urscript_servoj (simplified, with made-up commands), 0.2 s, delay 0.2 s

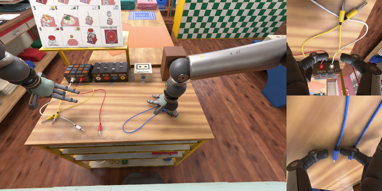R joints 106 31 -115 120 -68 -7 131, 474 -127 1, 17 0 -98, 69 71 12, 23, tips 0 -21 127, 23 101 130, 0 20 130, -23 101 130. L joints 126 72 -120 120 -81 -7 46, 500 419 105, 31 13 -94, -4 99 12, 24, tips 0 22 129, 23 -101 131, 0 -20 131, -23 -102 129. Torso joints 621. Base. Camera 130 -1 543, 64 -2 -77, -2 -100 0
right: servoj([1.8416, 0.5393, -2.0011, 2.0941, -1.1923, -0.1150, 2.2913])
right: rq_move(208)
right: set_thumb([0.000, -0.021, 0.127])
right: set_index([0.023, 0.101, 0.130])
right: set_middle([0.000, 0.020, 0.130])
right: set_ring([-0.023, 0.101, 0.130])
left: servoj([2.2023, 1.2606, -2.0974, 2.0865, -1.4206, -0.1191, 0.8023])
left: rq_move(206)
left: set_thumb([0.000, 0.022, 0.129])
left: set_index([0.023, -0.101, 0.131])
left: set_middle([0.000, -0.020, 0.131])
left: set_ring([-0.023, -0.102, 0.129])
set_torso([0.621])
set_base([0.000, 0.000, 0.0000])

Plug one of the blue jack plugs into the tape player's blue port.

right: servoj([1.8352, 0.5376, -2.0037, 2.0903, -1.1848, -0.1231, 2.2898])
right: rq_move(218)
right: set_thumb([0.000, -0.018, 0.129])
right: set_index([0.023, 0.104, 0.129])
right: set_middle([0.000, 0.015, 0.130])
right: set_ring([-0.023, 0.104, 0.129])
left: servoj([2.2018, 1.2576, -2.0971, 2.0831, -1.4205, -0.1172, 0.8016])
left: set_index([0.023, -0.102, 0.130])
left: set_ring([-0.023, -0.102, 0.130])
set_base([0.000, 0.000, 0.0001])
